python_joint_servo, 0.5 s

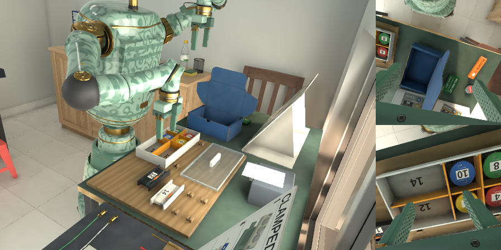R joints 81 52 -80 130 115 -114 119, 379 -193 87, -1 1 -100, 8 100 1, 73. L joints 141 40 -93 125 -88 112 -132, 330 138 337, 0 0 -100, 0 100 0, 110. Torso joints 274. Camera 765 -920 519, -35 83 -44, 90 43 10
right.servo_j([1.406, 0.906, -1.398, 2.277, 2.009, -1.986, 2.077])
right.gripper.move(0.073)
left.servo_j([2.456, 0.706, -1.621, 2.182, -1.532, 1.952, -2.306])
left.gripper.move(0.110)
torso.move(0.274)

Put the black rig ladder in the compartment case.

right.servo_j([1.339, 1.171, -1.286, 2.110, 2.008, -1.906, 1.625])
right.gripper.move(0.095)
left.servo_j([2.457, 0.706, -1.622, 2.182, -1.532, 1.953, -2.307])
